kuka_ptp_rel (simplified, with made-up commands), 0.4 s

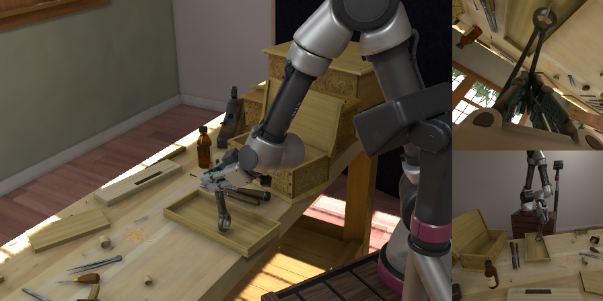R joints -48 16 140 35 -35 -34, 697 200 190, 76 35 -55, -55 80 -25, 9. Camera -336 669 831, 80 -40 -44, -46 -89 -4

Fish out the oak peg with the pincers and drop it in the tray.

PTP_REL {A1 0.19, A2 -0.12, A3 0.10, A4 -0.22, A5 0.06, A6 0.08}
GRIP(0.0)
